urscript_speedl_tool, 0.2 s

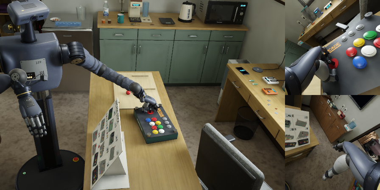R -400 778 884, 0 100 0, 63 0 -77, 96, tips 15 -12 123, 21 106 124, 4 106 125, -13 107 122, -28 104 102. L 125 1080 1416, 3 100 -2, -96 2 -27, 26, tips 16 -19 107, 16 -75 108, 6 -44 74, -10 -41 63, -21 -38 58. Base. Camera 1130, 4 55 83, 100 -7 0

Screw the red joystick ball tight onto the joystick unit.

speedl(in_tool([0.000, 0.000, 0.000, 0.00, 0.00, 0.00]), a=5) # right
rq_move(0) # right
set_thumb([0.000, 0.000, 0.000]) # right
set_index([0.000, 0.000, 0.000]) # right
set_middle([0.000, 0.000, 0.000]) # right
set_ring([0.000, 0.000, 0.000]) # right
set_little([0.000, 0.000, 0.000]) # right
speedl(in_tool([0.002, -0.002, -0.023, 0.00, 0.00, 0.00]), a=5) # left
rq_move(172) # left
set_thumb([0.000, 0.035, 0.030]) # left
set_index([-0.007, -0.040, 0.035]) # left
set_middle([0.000, 0.000, 0.000]) # left
set_ring([0.000, 0.000, 0.006]) # left
set_little([0.000, 0.000, 0.000]) # left
set_base([0.000, 0.000, 0.00])
